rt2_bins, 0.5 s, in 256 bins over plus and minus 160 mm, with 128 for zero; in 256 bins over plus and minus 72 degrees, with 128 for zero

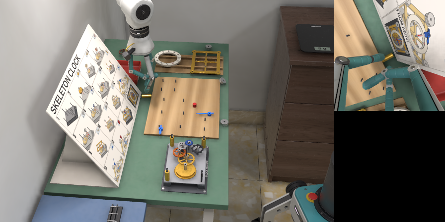R 684 -257 50, -1 0 -100, 40 -92 0, 40, tips 0 -18 199, -38 -22 150, -15 9 199. Base. Camera 770 931 946, -10 -76 -65, -99 15 -2

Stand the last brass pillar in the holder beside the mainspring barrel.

0 130 126 121 128 128 128 196 128 128 128 128 128 123 128 128 128 128 128 128
